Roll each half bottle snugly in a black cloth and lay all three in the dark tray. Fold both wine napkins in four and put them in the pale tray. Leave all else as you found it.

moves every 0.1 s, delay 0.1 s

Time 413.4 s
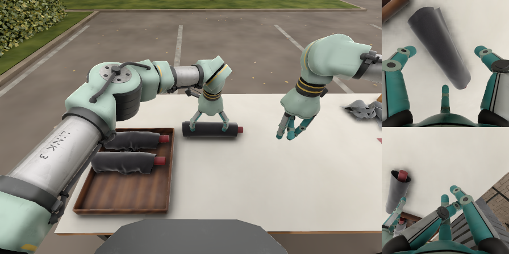C545 R575600347500600500500500400030t500534630i513513655m484508656e622540295 L519622381500598521502479598123t500570647i560465647m440465647e464550325 E500545

L498518497500502500500
L498519497
L499519498
L499518499t500495500i497502500m503502500
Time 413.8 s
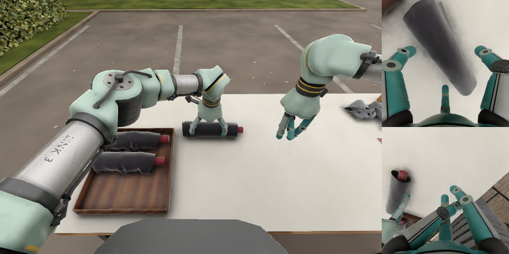C545 R575600347500600500500500400030t500534630i513513655m484508656e622540295 L518629380500598520504480598123t500570647i560465647m440465647e464555325 E500545

L499516499t500494500
L499513498i497502500m504502500
L499510498i497502500m504502500
L499507498t500499500i497502500
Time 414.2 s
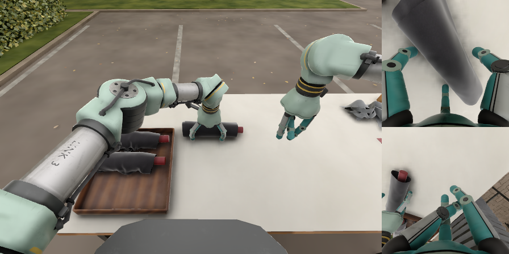C545 R575600347500600500500500400030t500534630i513513655m484508656e622540295 L518635380500598520504480598115t500564646i557467647m443467647e465559325 E500545

Lt500499500
Lt500498501i495503501m505503501
Lt500499500i499501500m501501500
Lt500496500i494504500m506504500
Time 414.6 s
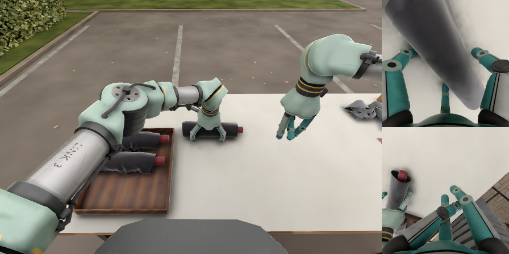C545 R575600347500600500500500400030t500534630i513513655m484508656e622540295 L518637381501598521504479598108t500563647i553469647m447469647e465560325 E500545

Lt500501499i501499499m499500499
Lt500498500i498501500m502501500
Lt500490500i493504500m507504500
Lt500488500i490506500m510506500
Lt500490500i490506500m510506500
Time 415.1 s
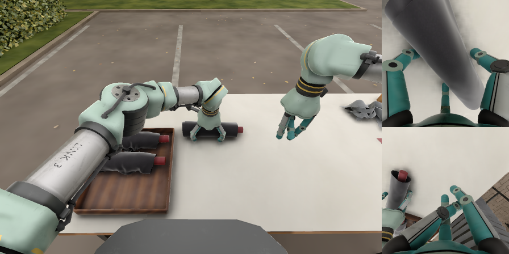C545 R575600347500600500500500400030t500534630i513513655m484508656e622540295 L518637380501598521504479598095t500556647i548472647m452472647e465560325 E500545

Lt500494500i490506500m510506500
Lt500495500i490506500m510506500
Lt500495500i490506500m510506500
Lt500489500i491506500m509506500
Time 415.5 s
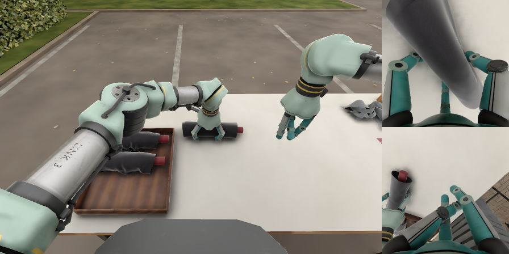C545 R575600347500600500500500400030t500534630i513513655m484508656e622540295 L518637380501598521504479598075t500551647i537478647m463478647e465560325 E500545

Lt500500499i495504500m505504500
Li495505499m505505499
Lt500494499i493507497m507506497
Lt500486499i486510495m514510495
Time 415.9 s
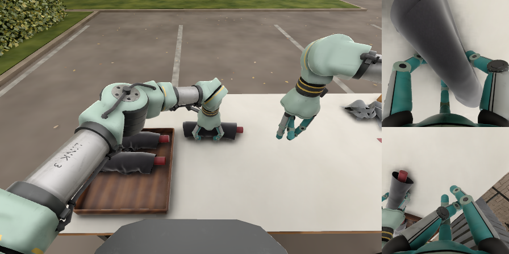C545 R575600347500600500500500400030t500534630i513513655m484508656e622540295 L518637380500598520504480598070t500553646i532480647m468480647e465560324 E500545

L499498499t500481498i482512493m519512493
Lt500481498m516512494
R499499498 Lt500480497i488512495m513512494
Lt500479497i490512496m510512495
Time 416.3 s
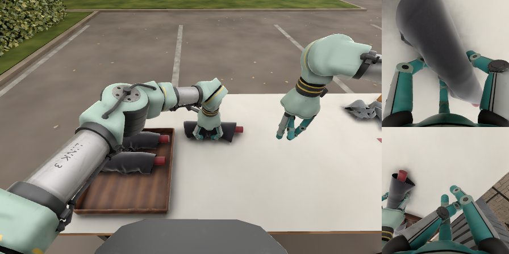C545 R575600347500600500500500400030t500534630i513513655m484508656e622540295 L519637380500598520504480598057t500552646i521481644m478481645e465560324 E500545

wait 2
Lm509513495
hold
L498495498
hold
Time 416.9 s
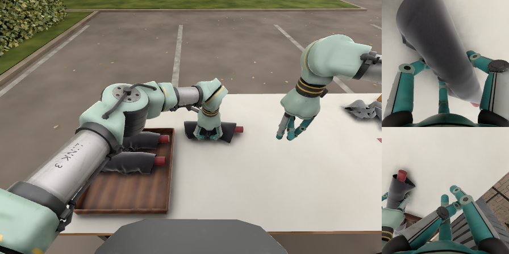C545 R575601347500600500500500400030t500534630i513513655m484508656e622540295 L518637380500598520504480598054t500552646i519481644m481481644e465560324 E500545

hold
Lt500478497
L499495498
hold
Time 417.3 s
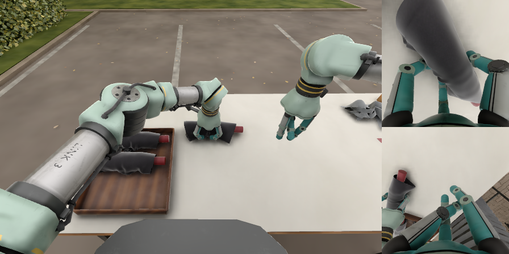C545 R575601347500600500500500400030t500534630i513513655m484508656e622540295 L518637380500598520504480598054t500551646i518480644m481480644e465560324 E500545

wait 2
Li494513496
L499495498
L499491498
L499485498
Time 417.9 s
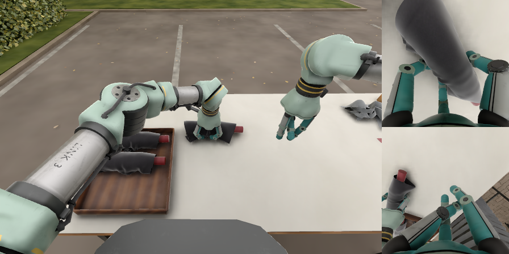C545 R575601347500600500500500400030t500534630i513513655m484508656e622540295 L518637380500598520504480598054t500551646i518480644m481480644e465559324 E500545

L499478497
L498470496i494513496
L497465494
L495464491501500500500
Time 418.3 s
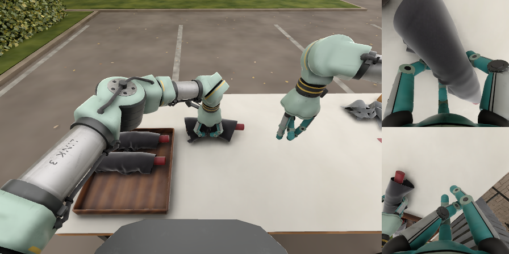C545 R575601347500600500500500400030t500534630i513513655m484508656e622540295 L518630380500598520504480598053t500551646i517481644m482480644e463553325 E500545

L491464487
L486465482501499500500
L480466478501499499500
L477469475
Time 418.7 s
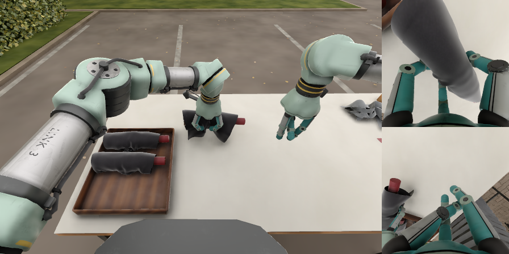C545 R575601347500600500500500400030t500534630i513513655m484508656e622540295 L515618375500598521503479598053t500551646i517481644m482480644e454543326 E500545

L474473473501500499500
L474478473501500500500
L474484475501499500500
L474488476
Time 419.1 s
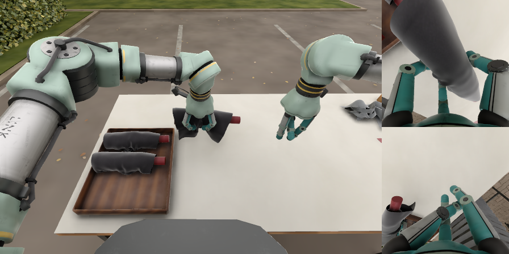C545 R575601347500600500500500400030t500534630i513513655m484508656e623540295 L506609367501597523503477597053t500551646i517481644m482480644e441536325 E500545

L474491476
R499498499 L472492477
L471493476
L470493476
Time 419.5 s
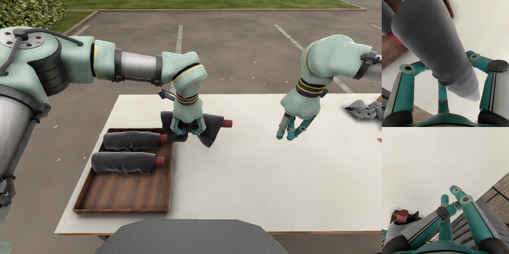C545 R575601347500600500500500400030t500534630i513513655m484508656e622540295 L497607359501597523502477597053t500551646i517481644m482480644e429533323 E500545

L469493475501500500500
L468494476
L467494475
L467494476500499500500
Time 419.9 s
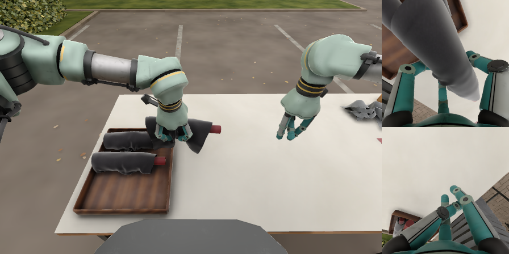C545 R575600347500600500500500400030t500534630i513513655m484508656e623540295 L486606350501597524502476597053t500551646i517481644m482480644e417531319 E500545

L467494476
L467496476
L466496476
L467496477501500500500
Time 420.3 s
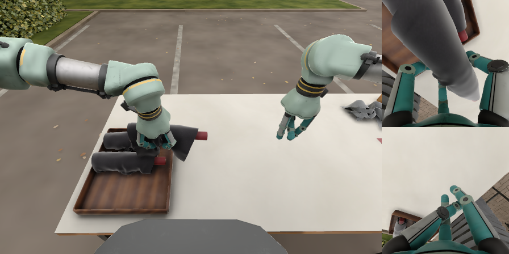C545 R575600347500600500500500400030t500534630i513513655m484508656e623540295 L474605342500597524501476597053t500551646i517481644m482480644e405530314 E500545

L468495478
L468496478
L468498478
L468500478500499500500
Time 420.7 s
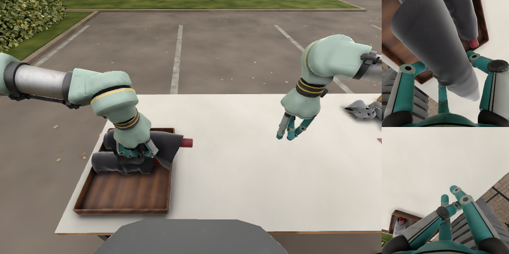C545 R575600347500600500500500400030t500534630i513513655m484508656e623540295 L462605335501597525501475597052t500551646i517481644m482480644e393530306 E500545

L466504478
L465509479
L466515479
L471518481
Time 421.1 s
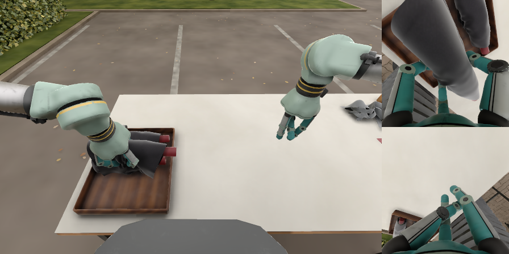C545 R575600348500600500500500400030t500534630i513513655m484508656e623540295 L450608327500597524500476597053t500551646i517481644m482480644e382534297 E500545

L480521485e484514486
L488522489e493514494
L495523492e497514500
L499521494e502515504
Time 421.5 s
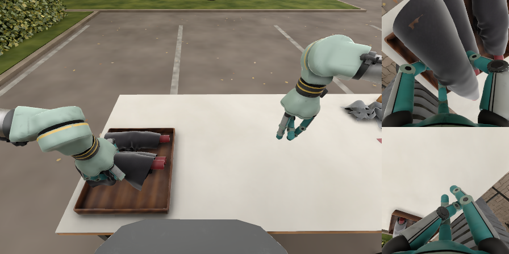C545 R575601348500600500500500400030t500534630i513513655m484508656e623540295 L443617323500597524501476597052t500551646i517481644m482480644e377540294 E500545

L501517496e503513505
L501512497e502509504
L500505498e502505502
Le500502500
